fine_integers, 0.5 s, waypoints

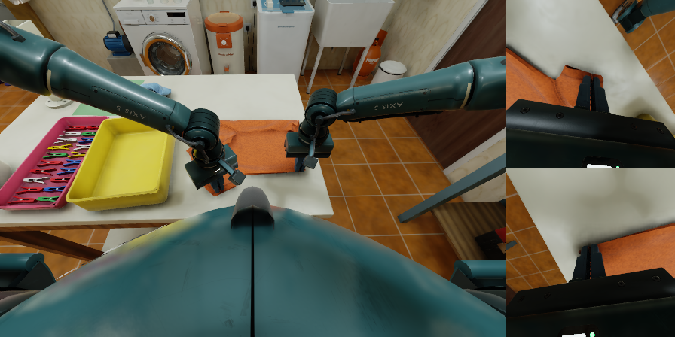R 424 -137 901, 0 2 -100, -1 100 2, 4. L 358 95 901, -1 1 -100, -58 82 2, 4. Base. Head 0 55. Camera 102 0 1356, 57 0 -82, 0 -100 0
42381,-13722,90126,151,-31390,-348,397,35837,9507,90096,9495,-29838,-203,409,0,0,0,-18,9596

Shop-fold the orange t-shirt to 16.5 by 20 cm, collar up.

38095,-14184,90166,147,-31373,-344,565,31557,8954,90135,9492,-29818,-212,571,-6,-16,0,-29,9591
